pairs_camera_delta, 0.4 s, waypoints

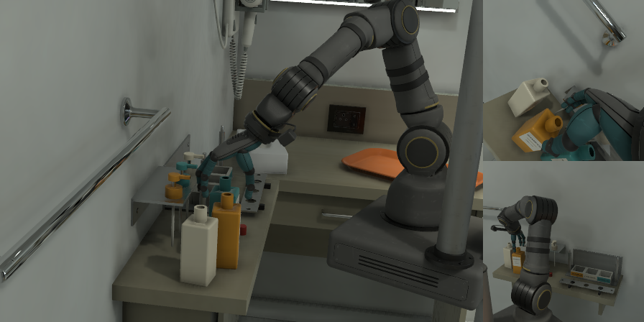R -26 55 1253, -5 95 31, -100 -6 1, 63, tips 13 1 104, 17 77 105, 3 78 105. Base. Camera 571, 5 -95 -30

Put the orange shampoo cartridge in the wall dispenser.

position x=-2 y=+38 z=+12 rotation rx=+0.2 ry=+0.0 rz=+0.2 grip=-16 thumb thumb_x=+0 thumb_y=+8 thumb_z=+0 index index_x=+0 index_y=-9 index_z=+0 middle middle_x=+0 middle_y=-8 middle_z=+0 | base forward=+0 left=+0 turn_left=+0.0
